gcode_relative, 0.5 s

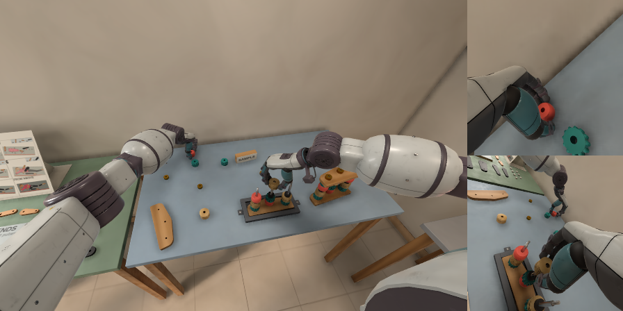R 520 -295 950, 0 1 -100, 81 59 0, 32, tips 21 31 153, 34 83 154, 9 84 155. L 942 3 805, 0 0 -100, -94 34 0, 44, tips 21 -26 153, 33 -90 155, 9 -90 155. Camera 138 -22 1528, 69 -19 -70, -27 -96 0

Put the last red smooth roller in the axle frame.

T1 G91 G1 X-0.2 Y-0.3 Z-52.6 A0.0 B0.0 C0.0 S16.5
T1 M100 (thumb) 0.7 0.4 0.6
T1 M100 (index) 0.1 0.7 0.4
T1 M100 (middle) 0.3 0.2 -0.3
T2 G91 G1 X0.0 Y0.0 Z0.0 A0.0 B0.0 C0.0 S18.2
T2 M100 (thumb) 1.9 -16.0 -3.8
T2 M100 (index) -0.9 9.0 -1.8
T2 M100 (middle) 0.0 7.3 -2.8
